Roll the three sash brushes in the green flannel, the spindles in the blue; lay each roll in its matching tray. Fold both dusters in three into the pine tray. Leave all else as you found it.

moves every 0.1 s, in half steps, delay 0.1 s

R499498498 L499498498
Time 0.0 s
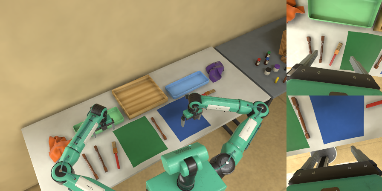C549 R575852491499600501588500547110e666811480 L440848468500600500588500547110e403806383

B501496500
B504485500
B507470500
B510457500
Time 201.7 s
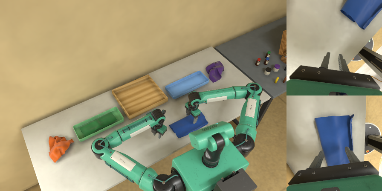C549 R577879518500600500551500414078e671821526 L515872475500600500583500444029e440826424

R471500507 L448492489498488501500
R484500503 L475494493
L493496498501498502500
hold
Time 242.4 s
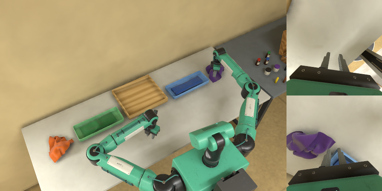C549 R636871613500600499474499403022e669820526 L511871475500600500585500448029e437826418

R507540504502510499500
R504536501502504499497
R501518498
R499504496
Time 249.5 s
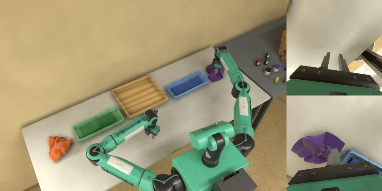C549 R641875622500600500461500408021e657822529 L511871475500600500585500448029e437826418

R496524480502532499513
R494528481502534499500
R497528482500534500507
R495532485500528500500
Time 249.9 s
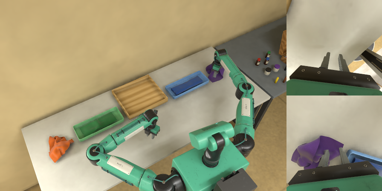C549 R640881619500600500441500420041e663824528 L511871475500600500585500448029e437826418

R496536487500520500500
R498534492
R501526496
R499514496
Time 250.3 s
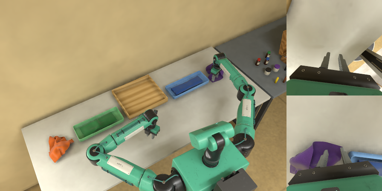C549 R640888617500600500434500425041e665828528 L511871475500600500585500448029e437826418

R499502496
hold
hold
hold
hold
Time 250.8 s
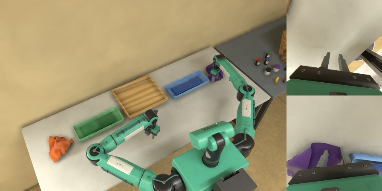C549 R640889617500600500434500425041e665828528 L511871475500600500585500448029e437826418

R499496498
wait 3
R499498496
R501502496
R501506496
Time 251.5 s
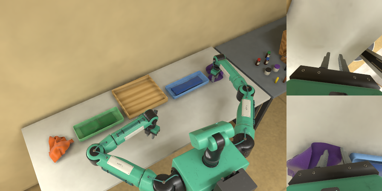C549 R640889618500600500434500425041e665828528 L511871475500600500585500448029e437826418

R499506496
R499506496
R499508496
hold
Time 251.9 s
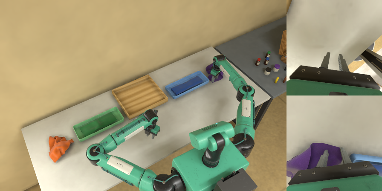C549 R640890617500600500434500425041e664829528 L511871474500600500585500448029e437826418

hold
R499508498502500499496
hold
hold
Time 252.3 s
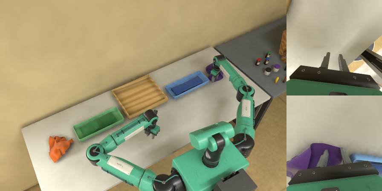C549 R640890617500600500434500425037e665829527 L511871474500600500585500448029e437826418

hold
R501508498499500498496
hold
R501508498
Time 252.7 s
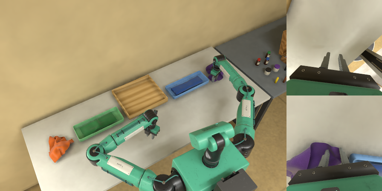C549 R639890617500600500434500425033e664829528 L511871474500600500585500448029e437826418

hold
R501508498501500498496
hold
hold
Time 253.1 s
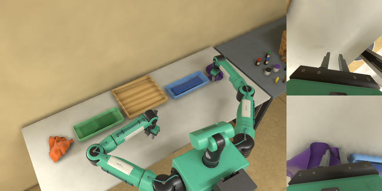C549 R639890617500600500434500425029e664829528 L511871474500600500585500448029e437826418

R501508498500502500500
R501508498500502500496
hold
R501506498501500498497
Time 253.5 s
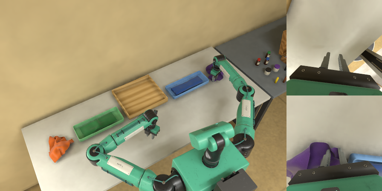C549 R639890617499600500433500426023e664829528 L511871474500600500585500448029e437826418

R501508498
R503508497499500498497
hold
R502508499500500500497
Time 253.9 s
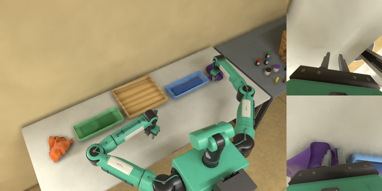C549 R639890617500600500433500425017e664829528 L511871474500600500585500448029e437826418

hold
hold
hold
R503508497501500498495
hold
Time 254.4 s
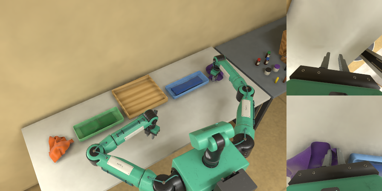C549 R639890617500600500433500425013e664829528 L511871474500600500585500448029e437826418

hold
hold
R503508497499500498496
hold
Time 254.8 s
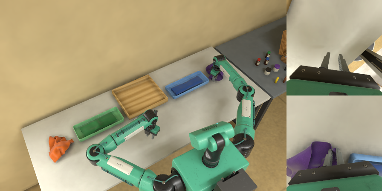C549 R639890617500600500433500425011e665829528 L511871474500600500585500448029e437826418

hold
hold
R503508497500500500496
hold
R503508497499500498495
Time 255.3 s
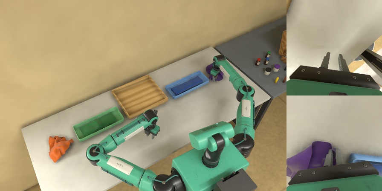C549 R639890617500600500433500425003e665829528 L511871474500600500585500448029e437826418

R503508497499500498495
hold
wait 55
R501506498 L500496500
R501500498e490498501 L500488500e501490502
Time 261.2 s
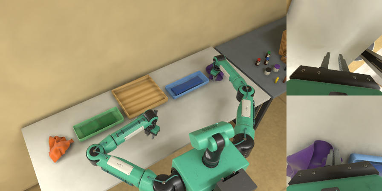C549 R639890618500600500433500425003e664829528 L511871475500600500585500448029e437826418

R503486497e492482500 L501478498e502480499
R501470496e492470502 L501466498e500468500
R501454496e492466502 L501458496e501462502
R499460496e490474503 L499464496e501472502
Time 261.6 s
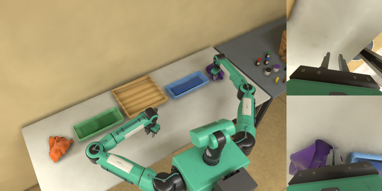C549 R640885618500600500433500425003e665823528 L511865475500600500585500447029e437820419

R499476496e490484501 L498478499e501486502
R499472496e490476501 L499474498e501478502
R499462496e489466504 L499462498e501464502
R501456496e490462501 L501458496e501460502
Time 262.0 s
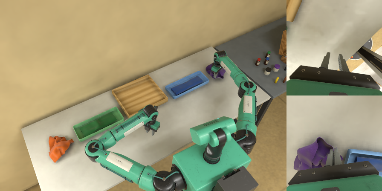C549 R640879618500600500433500425003e665817528 L511858475500600500585500448029e437814419

R501454496e490462501 L499456496e501458502
R499454496e489460504 L499458498e500460500
R499456496e489460504 L499458498e500462500
R499454496e489460504 L499456496e500460500
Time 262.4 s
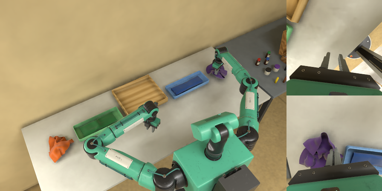C549 R640869618500600500433500425003e665808527 L511848475500600500585500448029e437805419

R499452496e489458504 L499454496e500458500
R499452496e488456502 L499454496e501456502
R499450496e489456504 L499452498e501456502
R499458496e490464501 L499460498e501462502
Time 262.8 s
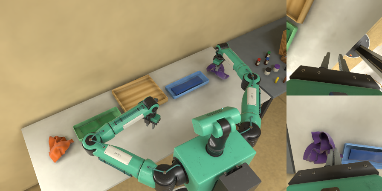C549 R640860618500600500433500425003e665798527 L511839475500600500585500448029e437795418

R499462496e488468502 L499466498e501466502
R501460496e489464504 L499462496e500464500
R501456496e489460504 L499456496e500460500
R499450496e488456502 L499452496e501456502
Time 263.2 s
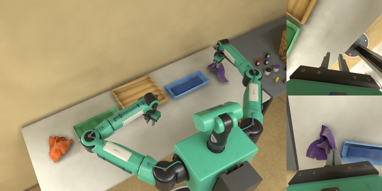C549 R640851618500600500433500425003e665790527 L511830475500600500585500448029e437787418

R499450496e488458502 L499452496e501456504
R499454496e487460504 L499456498e501458502
R499464496e486464502 L499466498e501464502
R499474496e487472504 L499478498e502476499
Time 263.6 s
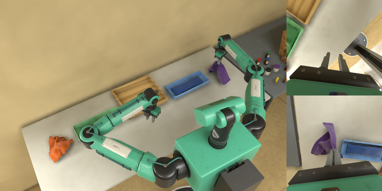C549 R640843618500600500433500425003e665781527 L511822475500600500585500448029e437778419

L499490496e500488500
hold
hold
hold
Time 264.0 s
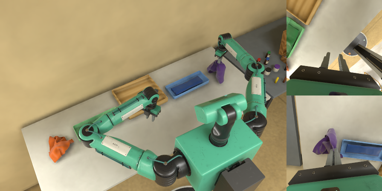C549 R640842618500600500433500425003e665779527 L511822475500600500585500448029e437776418

hold
hold
hold
hold
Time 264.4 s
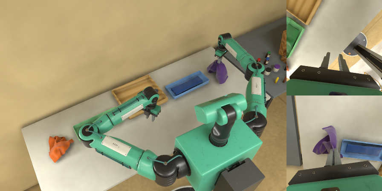C549 R640842618500600500433500425003e665779527 L511821475500600500585500448029e437776418

hold
hold
hold
hold
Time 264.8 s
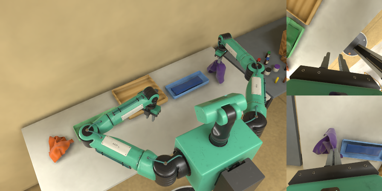C549 R640842618500600500433500425003e665779527 L511821475500600500585500448029e437776418

hold
hold
hold
hold
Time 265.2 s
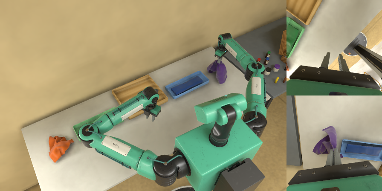C549 R640842618500600500433500425003e665779527 L511821475500600500585500448029e437776418

R501478489500498500500 L499500498501502498503
R503458482500494500500 L498502499505504494505
R507434475500490500500 L496506499508504493500
R506418471500486500500 L496508501510506491500
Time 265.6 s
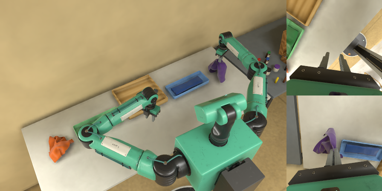C549 R641832614500600500438500422003e670776526 L510823475504600504584499445034e436777416

R507412469500486500500 L496508501512508490500
R507412467500486500500 L496510501511508488504
R507412467500484500500 L497510503511508488500
R507412467500484500500 L497508503509506489500
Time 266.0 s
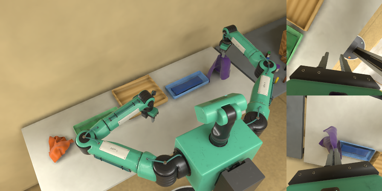C549 R642816609500600501446501416003e678769522 L510825476511599510581497441038e434781410

R503416461500486500500 L496510501510506491500
R496420453498484501500 L494510502512508490505
R487428443498478501500 L496510501511508488500
R478434436500474500500 L496508501511508488500
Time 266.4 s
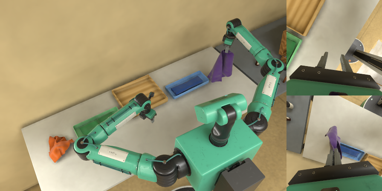C549 R642800600500600501457501410003e685764519 L509827477519597516577495436043e432785404

R470448428500474500500 L496508501509506489500
R464456423498472501500 L495508504510506491504
R461464422498472501500 L497508503512508490500
R461466422498474501500 L496510501511508488500
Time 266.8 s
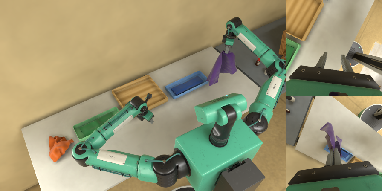C549 R635790585500600501476501403003e691762515 L509829478528594522573495432047e430788398

R459466421498474501500e512490490 L496510501509508489500
R459466421498474501500e506488494 L494508502509506489504
R453468422498472501500e499486498 L496508501511506488500
R449472423498472501500 L496508501512508490503
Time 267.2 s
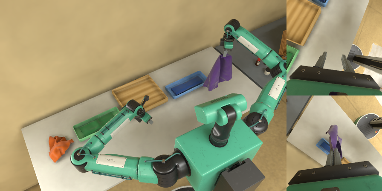C549 R626783567500600501498501400003e694760512 L508831479538588528569494427054e429791392

R442476428498476501500 L497508503512508490500
R438482433498480501500 L497508503509508489500
R431490438500482500500 L496510501509508489500
R428494443500484500500e469470514 L496508501511506488504
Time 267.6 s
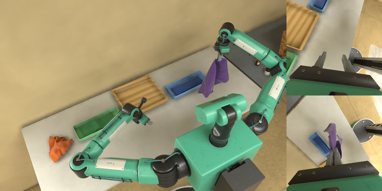C549 R614780555500600501512501401003e691759514 L507833480545584531564494423054e429794387

R425496446498486501500e465466515 L498508501511506488500
R425496446498488501500 L498508501509508489500
R423500446500486500500 L498508501510508491500
R424500450500486500500 L497508503510506491505
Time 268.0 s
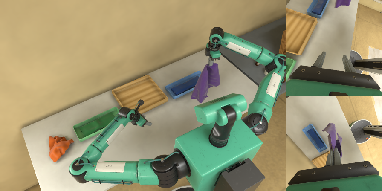C549 R598780544500600501522501402003e682753518 L507835481553577534559495420058e429797382

R425498448498486501500 L496508501511506488500
R425498448499486502500 L496506501511508488500
R425498448501486502500e439478519 L498506501509508489500
R425498448500486500500 L498508501510508491504
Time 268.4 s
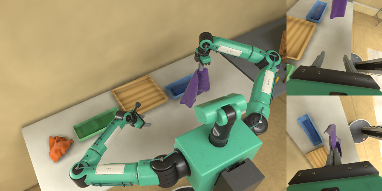C549 R582780533500600500532500405003e671750522 L506837482561570537555496416063e430800379

R425498448500486500500 L498508501512508490500
R425500448500486500500 L498506501511506488500
R426498449500486500500 L497506503509506489500
R428498451501486502500 L499506502510506491503
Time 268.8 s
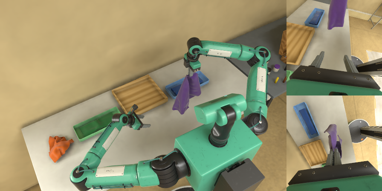C549 R565780522501600501541500409003e655746526 L505839482568562538550498414067e430803376

R442498459501488502500 L500506500508506491500
R460498471500492500500e455490503 L500504500506504494500
R482498482e475494501 L502500499503502497500
Re492498500
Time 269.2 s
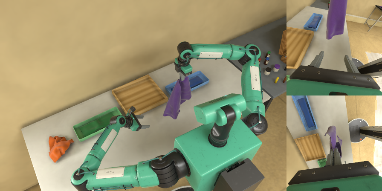C549 R556780516501600501547500412003e646744526 L504840483572557539547500412070e431805374

R504498499
hold
hold
hold
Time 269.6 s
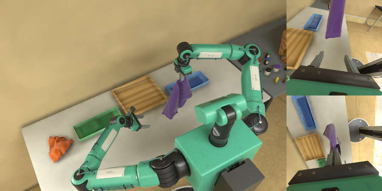C549 R556780516500600501547500412003e646744526 L504840483572557539547500412070e431805374

R504500499
R504500501
R504500501
hold
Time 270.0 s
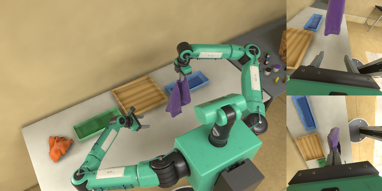C549 R556780516500600501547500412003e646744526 L504840483572557539547500412070e431805374

hold
L502498499
hold
hold
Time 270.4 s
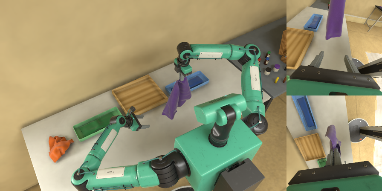C549 R556780516500600501547500412003e646744526 L504840483572557539547500412070e431805375

hold
hold
hold
hold
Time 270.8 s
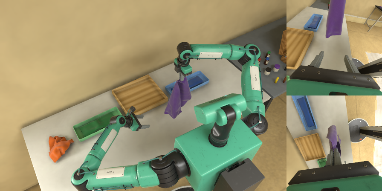C549 R556780516500600501547500412003e646744526 L504840483572557539547500412070e431805375

hold
hold
hold
hold
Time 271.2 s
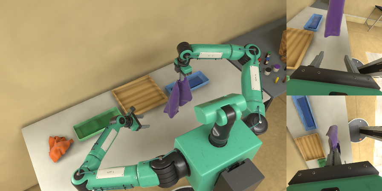C549 R556780516500600501547500412003e646744526 L504840483572557539547500412070e431805375

hold
hold
hold
hold
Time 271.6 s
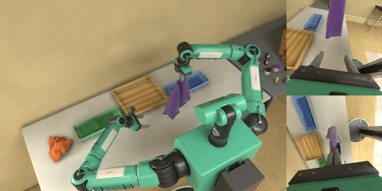C549 R556780516500600501547500412003e646744526 L504840483572557539547500412070e431805375

hold
hold
hold
hold
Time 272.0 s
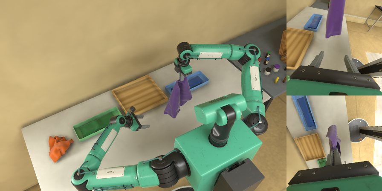C549 R556780516500600501547500412003e646744526 L504840483572557539547500412070e431805375

hold
hold
hold
hold
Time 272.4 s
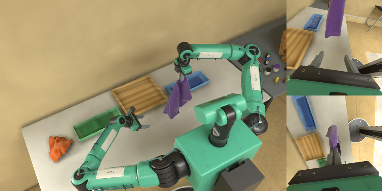C549 R556780516500600501547500412003e646744526 L504840483572557539547500412070e431805375

hold
hold
hold
hold
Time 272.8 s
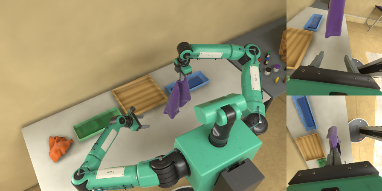C549 R556780516500600501547500412003e646744526 L504840483572557539547500412070e431805375

hold
hold
hold
hold
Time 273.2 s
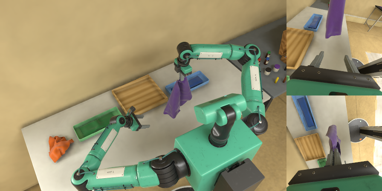C549 R556780516500600501547500412003e646744526 L504840483572557539547500412070e431805375

hold
hold
hold
hold
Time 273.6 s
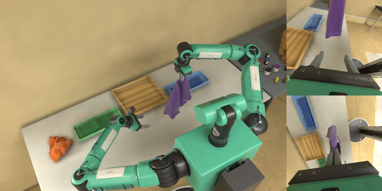C549 R556780516500600501547500412003e646744526 L504840483572557539547500412070e431805375

hold
hold
hold
hold
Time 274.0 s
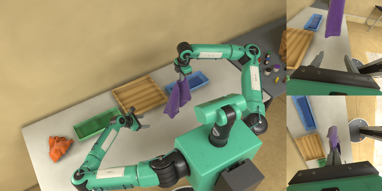C549 R556780516500600501547500412003e646744526 L504840483572557539547500412070e431805375

hold
hold
hold
hold
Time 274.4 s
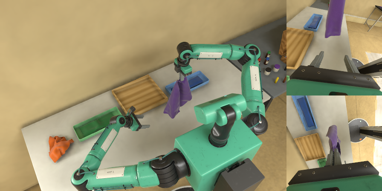C549 R556780516500600501547500412003e646744526 L504840483572557539547500412070e431805375

hold
hold
hold
hold
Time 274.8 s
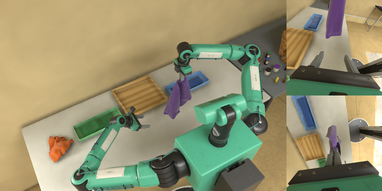C549 R556780516500600501547500412003e646744526 L504840483572557539547500412070e431805375

hold
hold
hold
hold
